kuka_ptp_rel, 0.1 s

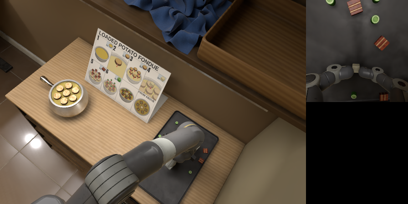R joints 3 37 5 93 -19 59 -21, 651 3 819, 0 0 -100, 99 15 0, 9, tips 0 -19 158, 30 122 159, 0 13 160, -30 118 163. Torso joints 648. Base. Camera 285 -141 1923, 36 35 -87, 79 -61 8

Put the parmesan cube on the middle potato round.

PTP_REL {A1 -0.24, A2 -0.94, A3 0.04, A4 0.14, A5 -0.20, A6 0.95, A7 -0.07}
GRIP(5.0)
SET_index({index_x 0.0, index_y -0.6, index_z 0.9})
SET_ring({ring_x 0.0, ring_y -0.6, ring_z 1.1})
